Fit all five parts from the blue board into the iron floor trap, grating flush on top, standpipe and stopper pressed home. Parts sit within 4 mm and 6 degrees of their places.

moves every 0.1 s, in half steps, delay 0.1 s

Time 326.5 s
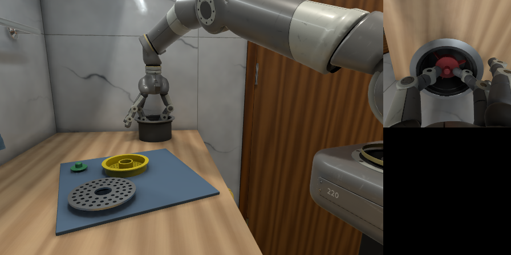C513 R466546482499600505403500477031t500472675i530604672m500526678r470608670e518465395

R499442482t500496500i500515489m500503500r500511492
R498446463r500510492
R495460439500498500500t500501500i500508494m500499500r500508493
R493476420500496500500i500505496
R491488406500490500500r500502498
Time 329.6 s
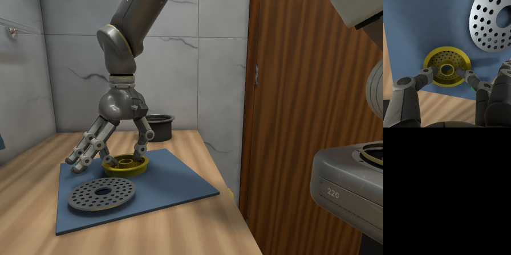C513 R459554399497600504422500438042t500466676i530623659m500532678r470622660e526426350

hold
R501502498
R500500500
Rt500505500i500502498m500496500r500503497
hold
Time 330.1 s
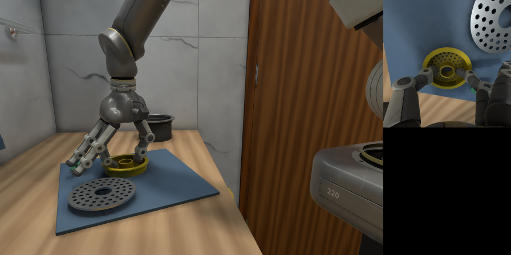C513 R459555400496600504422500438042t500467676i530623659m500532678r470622660e525426351

Rm500496500
Rt500505500m500496500
Rt500505500m500496500
Rt500501500m500499500
Rt500504499i500501499m500493498r500503498
Rt500508497i500497502m500486495r500499501
Rt500511496i500493505m500482494r500494505
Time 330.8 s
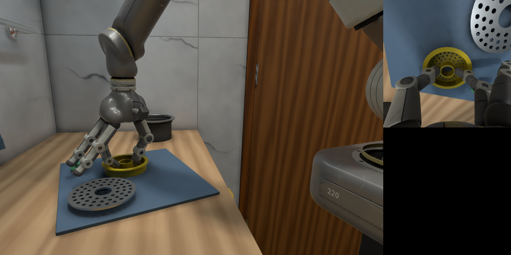C513 R459555400496600504422500438032t500472676i530621660m500527678r470622660e525426351

Ri500492506r500492506
Rt500511497i500495504m500483495r500491507
Ri500498501r500493505
Rr500492505
Ri500499500
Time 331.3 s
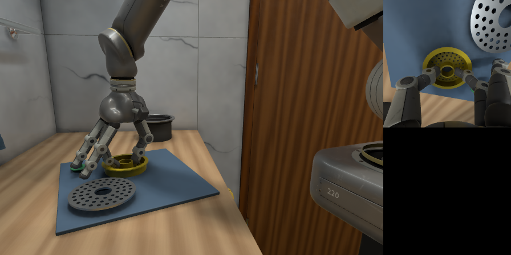C513 R459555400496600504422500438030t500473676i530609670m500526678r470611668e525426351

Ri500495503r500494504
R500488500i500493504r500494504
R500466500
R502442501i500495502r500498501
R502424504i500496502r500501499
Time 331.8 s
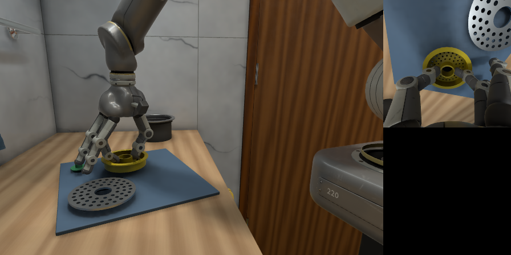C513 R459550400496600504422500438030t500473676i530602673m500526678r470602674e527425350

R501420518i500496502r500501499
R503426540i500495502r500499500
R505444566r500497501
R507462590
R509482604r500496502
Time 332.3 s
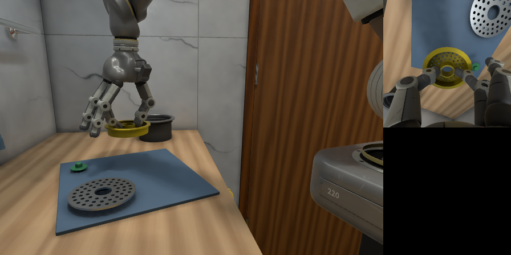C513 R460531410496600504422500438030t500473676i530595676m500526678r470600674e533421350

R510494607i500499500r500495502
R510500607
R510500607
R509500609
R509500609
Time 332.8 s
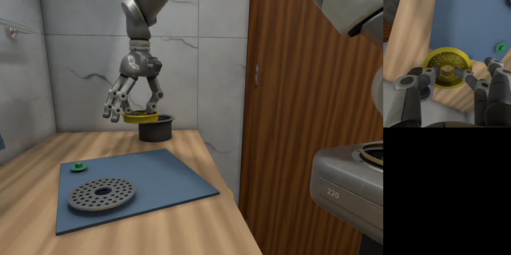C513 R462530440497600503422500438030t500473676i530594676m500526678r470595676e528430365

R510502607
R510500607
R511502606
R509504602
R507512588
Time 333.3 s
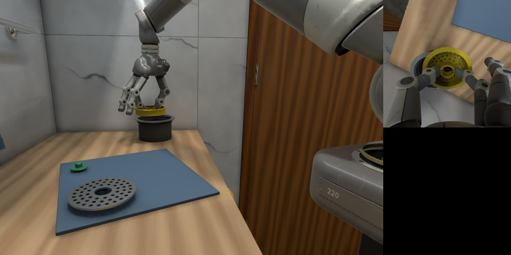C513 R465530469497600503422499438030t500473676i530594676m500526678r470595676e523446385

R505522566
R503530542
R501534518
R499528502
R498514499
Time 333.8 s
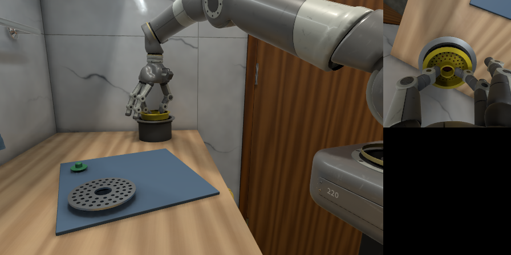C513 R466538482497600503422499438030t500473676i530594676m500526678r470595676e523462397

hold
R500500500
hold
hold
R500502500
R500508500
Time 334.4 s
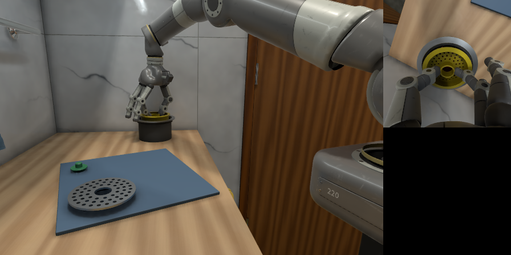C513 R466539482496600504422500438030t500473676i530594676m500526678r470595676e522462397

R500512500
R500514500
R500516500
R500518500
R500516500
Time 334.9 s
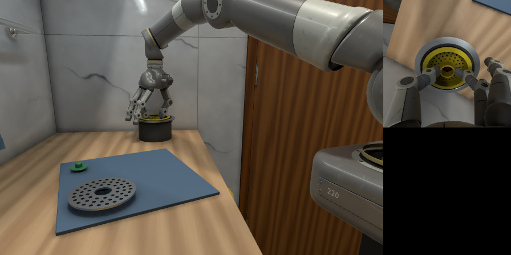C513 R466542482496600504422500438030t500473676i530594676m500526678r470595676e522463397

R500512500
R500508500
hold
hold
R500502497
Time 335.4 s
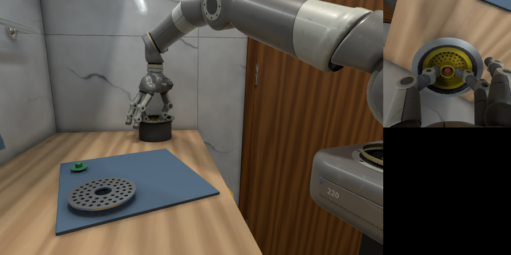C513 R466545482496600504422500438030t500473676i530594676m500526678r470595676e522463397

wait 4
Rt500506499m500491498
Rt500501500m500499500
Rt500498500m500501500
Rt500497500m500503500
Rt500497500m500503500
Rt500497500i500502499r500502499
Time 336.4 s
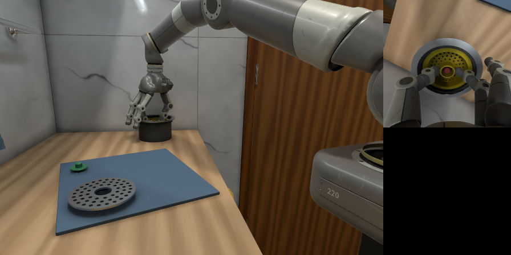C513 R466545482496600504422500438035t500470676i530594676m500529678r470595676e522463397

Ri500510495m500501500r500510495
Rt500498500i500520489r500517491
R500488500t500505500i500528482m500495500r500527482
R501466498
R496450489m500495500
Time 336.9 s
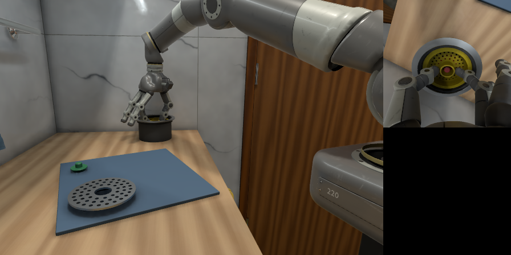C513 R466544482496600504422500438035t500470676i530617663m500528678r470616664e522463397

R489446474t500505500m500495500
R477456450t500501500m500499500
R469470424t500504499i500499501m500495499r500499501
R461484408500498500500t500502500i500501500m500498500r500501499
R459494402501494498500t500504499i500499501m500495499r500499501
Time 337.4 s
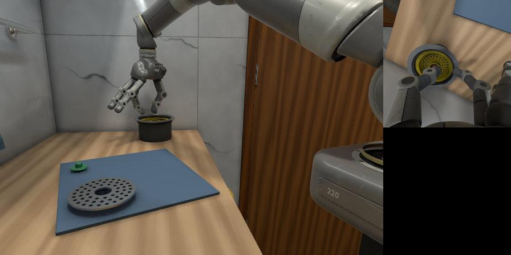C513 R460533469496600504422500438024t500475676i530624657m500522678r470624658e521452389

R457498401500492497500t500501500i500500499m500499500r500501499
R457500401498492499500t500503499i500499501m500495499r500499501
R457500401500492500500t500500501i500504496m500501501r500501499
R458498399500492500500i500505496
R457498398498490499500i500503497
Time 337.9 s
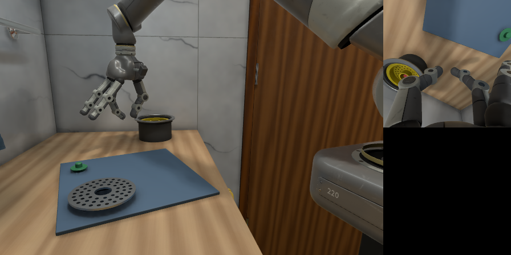C513 R449532442496600505426500432018t500478676i530622659m500519678r470624657e519440373

R457500401498490499500
R456502402500490500500
R455506399500490500500
R459512402498490499500
R461522406497492500500
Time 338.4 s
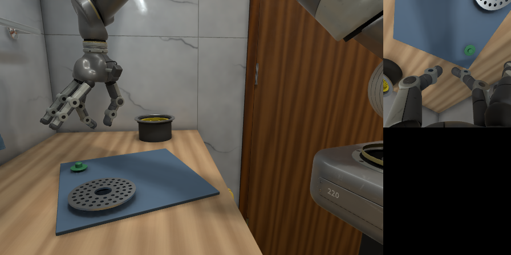C513 R436533414496600504433501426020t500477676i530625657m500521678r470625657e518435359

R466536422499494502500
R474554441500494500500
R485562464500494500500
R494554485
R500532497
